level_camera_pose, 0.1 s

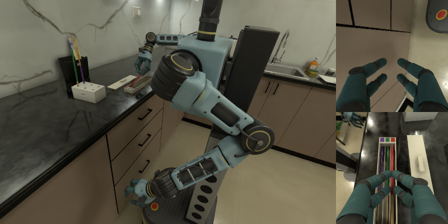R -143 350 998, -22 82 -53, -92 0 38, 0, tips 19 -7 130, 19 6 130, -19 10 130, -19 -10 130. L -88 654 379, -58 77 26, 71 64 -30, 20, tips 19 18 131, 19 -18 131, -19 -18 131, -19 18 131. Base. Camera 1283, 5 53 84, 100 -9 0
R464588499478582447408500538000t500500500i500500500m500500500r500500500 L478664345442577526571564470020t500500500i500500500m500500500r500500500 B500500500

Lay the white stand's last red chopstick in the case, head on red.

R464589499477580445408500539000t500501500i500497499m500496498r500504498
